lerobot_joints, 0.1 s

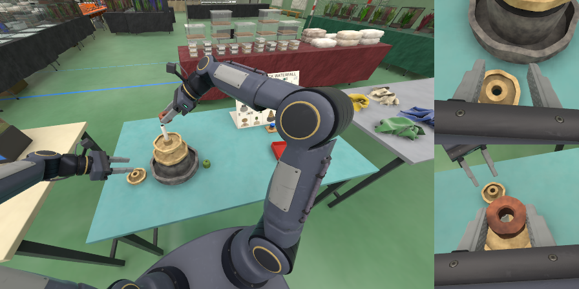R joints -27 22 -15 76 34 67 105, 519 -14 292, 18 74 -65, 97 -23 0, 42. L joints 17 24 3 95 34 61 71, 502 187 112, 20 -74 -64, -97 -26 0, 49. Torso joints 393. Base. Head -21 47. Camera 47 -28 606, 63 -25 -73, -37 -93 0
{"right_j1.pos": -26.8, "right_j2.pos": 22.4, "right_j3.pos": -15.5, "right_j4.pos": 76.5, "right_j5.pos": 33.8, "right_j6.pos": 67.2, "right_j7.pos": 105.5, "right_grip.pos": 38, "left_j1.pos": 16.7, "left_j2.pos": 23.8, "left_j3.pos": 2.9, "left_j4.pos": 95.4, "left_j5.pos": 34.2, "left_j6.pos": 60.7, "left_j7.pos": 71.3, "left_grip.pos": 45, "t1.pos": 392.8, "forward.pos": 0.0, "left.pos": 0.0, "turn_left.pos": 0.0, "pan.pos": -21.5, "tilt.pos": 47.0}

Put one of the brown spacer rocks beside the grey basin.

{"right_j1.pos": -21.6, "right_j2.pos": 21.4, "right_j3.pos": -16.3, "right_j4.pos": 74.9, "right_j5.pos": 34.6, "right_j6.pos": 72.3, "right_j7.pos": 101.3, "right_grip.pos": 30, "left_j1.pos": 13.5, "left_j2.pos": 21.4, "left_j3.pos": 3.5, "left_j4.pos": 95.5, "left_j5.pos": 33.7, "left_j6.pos": 60.7, "left_j7.pos": 75.9, "left_grip.pos": 45, "t1.pos": 392.8, "forward.pos": 0.1, "left.pos": 0.1, "turn_left.pos": 0.0, "pan.pos": -21.4, "tilt.pos": 47.0}
